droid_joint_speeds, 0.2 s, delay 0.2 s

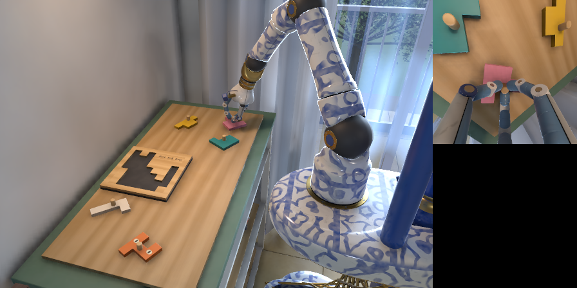R joints 53 36 2 103 26 30 -8, 432 -375 47, 33 -3 -94, 40 -90 17, 10, tips 0 -13 145, 11 6 144, -11 6 144. Torso joints 523. Base. Camera 162 789 729, 23 -80 -56, -96 -27 -2

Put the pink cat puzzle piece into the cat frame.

[-0.57, -0.39, -0.21, 0.35, -0.08, -0.14, 0.76, 1.00, 0.000, 0.005, -0.005, -0.010, -0.006, -0.011, 0.005, -0.005, -0.005, 0.000, 0.000, 0.000, 0.00]
